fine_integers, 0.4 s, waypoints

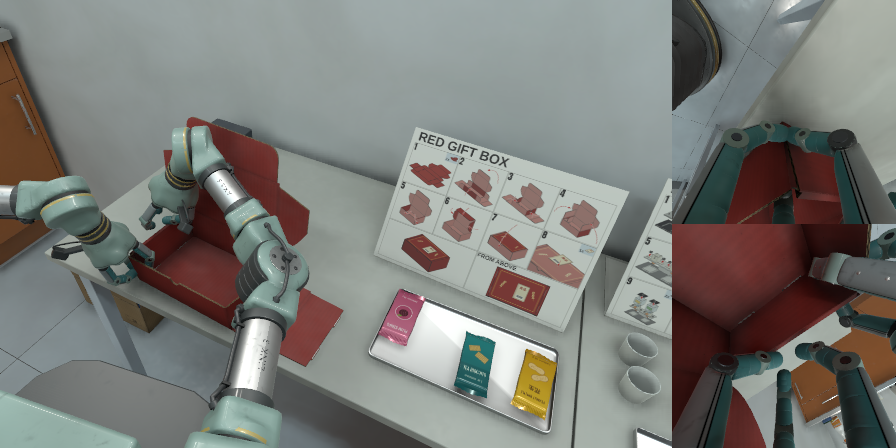R 570 189 91, 3 50 -87, -24 85 48, 22, tips 0 -10 140, 20 12 146, -20 12 147. L 468 195 28, 27 -11 -96, 52 85 5, 4, tips 0 10 141, 8 2 140, -10 -7 143. Base. Camera -20 -334 746, 72 17 -67, 28 -96 6
56973,18920,9102,-3453,29291,7751,2165,0,-1018,13982,2015,1163,14629,-1993,1154,14667,46825,19480,2848,7829,27389,-444,385,0,1012,14117,750,234,13971,-976,-661,14281,0,0,0

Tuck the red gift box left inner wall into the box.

56936,19301,7870,-3219,29534,7867,5527,0,-6016,15037,2009,1151,14633,-1957,1167,14680,46915,19675,2787,7705,27429,-427,1904,100,-1082,12708,-1641,937,12068,1223,1938,11781,1,-2,-1
